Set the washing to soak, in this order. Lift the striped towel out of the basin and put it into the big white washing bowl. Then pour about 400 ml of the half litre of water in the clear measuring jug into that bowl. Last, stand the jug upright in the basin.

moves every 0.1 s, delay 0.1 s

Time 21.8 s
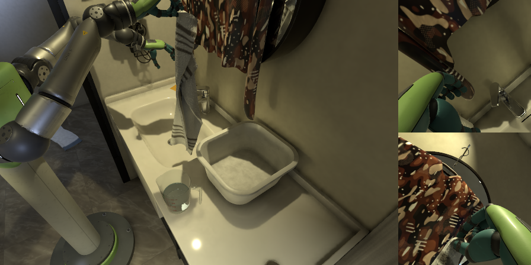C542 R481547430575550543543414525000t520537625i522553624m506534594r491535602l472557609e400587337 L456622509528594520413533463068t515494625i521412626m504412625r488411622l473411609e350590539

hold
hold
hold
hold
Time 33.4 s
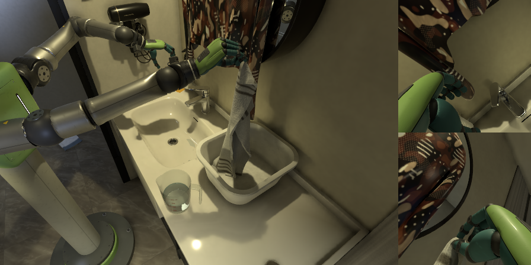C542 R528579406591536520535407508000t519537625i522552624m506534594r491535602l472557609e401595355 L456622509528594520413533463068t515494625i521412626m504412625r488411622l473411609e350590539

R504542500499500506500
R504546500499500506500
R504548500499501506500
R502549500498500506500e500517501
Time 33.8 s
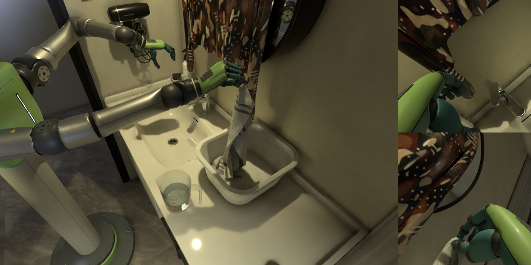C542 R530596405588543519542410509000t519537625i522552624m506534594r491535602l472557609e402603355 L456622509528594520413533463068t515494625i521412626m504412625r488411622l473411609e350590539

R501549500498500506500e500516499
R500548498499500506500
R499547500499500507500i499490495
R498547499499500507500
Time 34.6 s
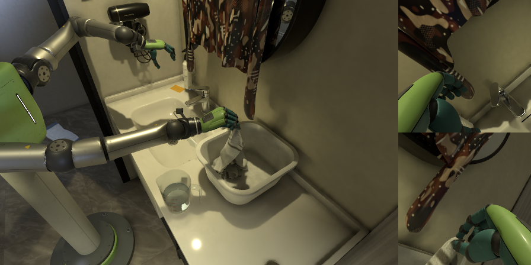C542 R527640405579560517558420513000t520537625i523552623m506534594r491535602l472557609e401620355 L456622509528594520413533463068t515494625i521412626m504412625r488411622l473411609e350590539

R493542499499500506500e497513501
R493539499499500505500
R493535499499500505500
R493532500499500505500
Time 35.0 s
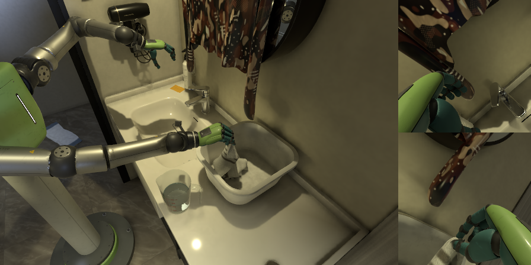C542 R524658404573566516565425514000t520537625i523552623m506534594r491535602l472557609e399627355 L456622509528594520413533463068t515494625i521412626m504412625r488411622l473411609e350590539

R494525500499499504500
R494520501
R496514500500500502500
R498508500
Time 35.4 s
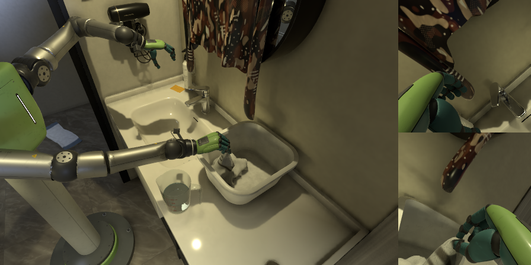C542 R521667404570569516568428515000t520537625i523552623m506534594r491535602l472557609e398631355 L456622509528594520413533463068t515494625i521412626m504412625r488411622l473411609e350590539

hold
R500501500
hold
hold
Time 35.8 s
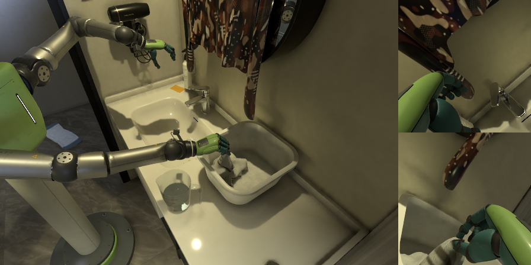C542 R521668404570570516568428515000t520537625i523552623m506534594r491535602l472557609e398631355 L456622509528594520413533463068t515494625i521412626m504412625r488411622l473411609e350590539

hold
hold
Rt494495499i499510502m499513521r497524519l500507500
Rt493488499i499519502m499528529r497529519
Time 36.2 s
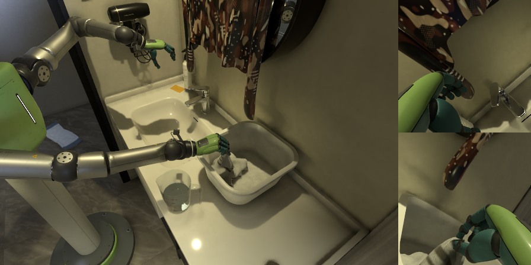C542 R521668404570570516568428515000t517535624i522556624m505541608r488548615l472561609e398631355 L456622509528594520413533463068t515494625i521412626m504412625r488411622l473411609e350590539

Rt493481498i497526501m499531522r498529512l500511500
Rt498481499i498520500m499525510r500522503l499517500
Rt501484500i499514500m500520504r500519501l499519500
Rt502485501i501512501m500522503r500520501l500520499
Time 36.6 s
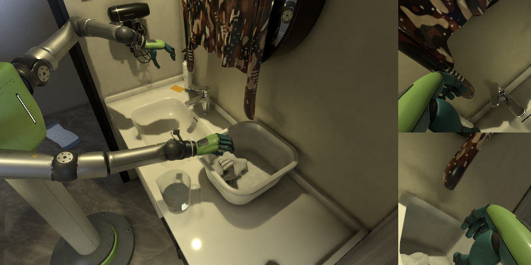C542 R521668404570570516568428515047t514514623i520581625m504572624r488576621l471579610e398631355 L456622509528594520413533463068t515494625i521412626m504412625r488411622l473411609e350590539

Rt501484501i501514500m500523501r500517501l501517497
Rt501483500i501516500m500521500r500518500l501515495
R498498500t501483499i500516499m500518500r500517499l500512494
R496493499m500512500r500510499l500509496
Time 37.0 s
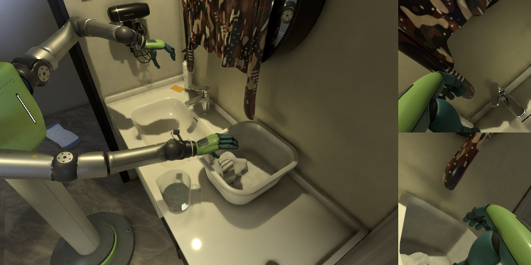C542 R521667404570570516568428515093t515493624i521601625m504601626r488600622l472600605e398631354 L456622509528594520413533463068t515494625i521412626m504412625r488411622l473411609e350590539

R493485497t500495499r500506500
R489478496i500501500r500503500e505486464
R484472494e505481459
R480470491501499501500e502479457
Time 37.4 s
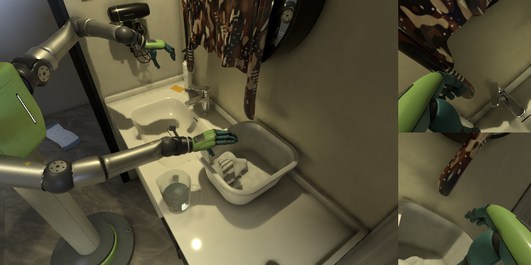C542 R516658403570569516568428515096t515488623i521605624m504606626r487607622l472604602e400626339 L456622509528594519413533463068t515494625i521412626m504412625r488411622l473411609e350590539

R478471487504498503500
R478474481507498505500
R478480475510497506500
R478485471513496507500e488489453
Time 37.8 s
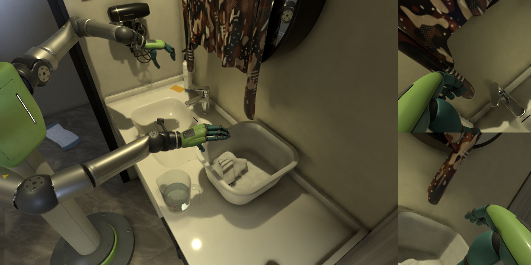C542 R506648395565572524572431510096t515488623i521605625m504607626r487607622l472604602e398619320 L456622509528594519413533463068t515494625i521412626m504412625r488411622l473411609e350590539

R479488468515496509500
R479490467515496509500
R478490467515496509500
R478491466515495510500
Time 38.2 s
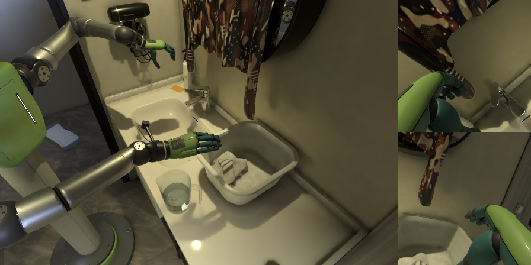C542 R496643382554572543580440500096t515488623i521605625m504607626r487607622l472604602e390616300 L456622509528594519413533463068t515494625i521412626m504412625r488411622l473411609e350590539

R479493467516495509500e477489464
R480499466516496509500
R481506467515496509500
R482511467515495509500
